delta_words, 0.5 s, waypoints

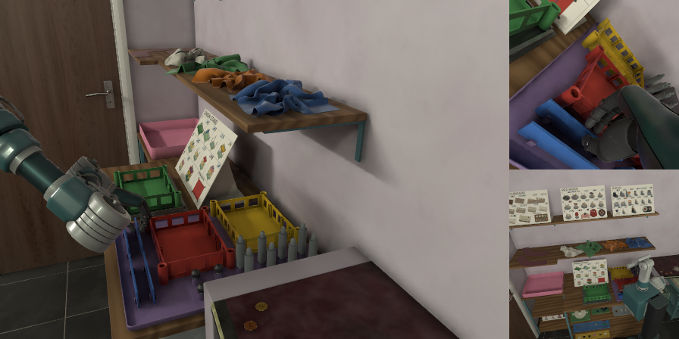R -348 615 1028, 14 98 -13, 91 -8 41, 10, tips 15 35 125, 21 59 126, 4 60 125, -12 59 122, -28 62 109. Base. Camera 679, 0 38 92, 100 -1 0

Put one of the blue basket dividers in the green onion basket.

R down 16 close 10t500508499i500493500m500492500r500491500l500490500 B500500500
